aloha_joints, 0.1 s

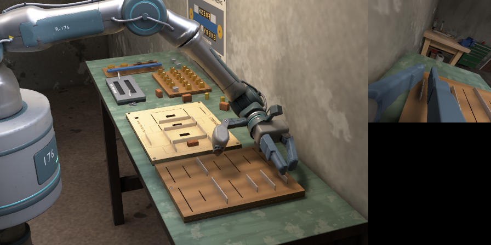R joints -14 76 65 -86 71 -44, 775 -51 42, 38 -88 -29, -91 -41 6, 13. Torso joints 268. Base. Camera 680 -1115 651, -12 90 -42, 99 12 -3
[-0.253, 1.327, 1.140, -1.500, 1.246, -0.764, 0.14, 0.268, 0.000, 0.000, 0.000]

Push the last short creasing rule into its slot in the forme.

[-0.249, 1.331, 1.135, -1.509, 1.241, -0.762, 0.14, 0.268, 0.000, 0.000, 0.000]
